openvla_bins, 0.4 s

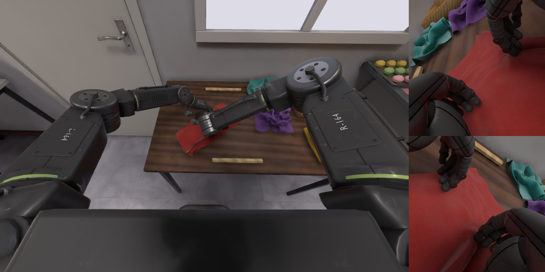R 62 -23 675, 1 53 85, 55 -71 44, 60, tips 13 3 104, 18 75 105, 3 76 105, -11 76 102, -23 77 91. L -6 -102 725, 0 52 85, -93 31 -18, 60, tips 13 -3 104, 18 -75 105, 3 -76 105, -11 -76 102, -23 -76 91. Base. Head 0 58. Camera 1338, 0 -53 -85

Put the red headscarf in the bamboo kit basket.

128 128 129 128 128 128 191 128 128 128 128 128 128 128 128 128 128 128 128 128 128 128 128 129 129 127 128 127 191 128 128 128 128 128 128 128 128 128 128 128 128 128 128 128 128 128 128 128 128
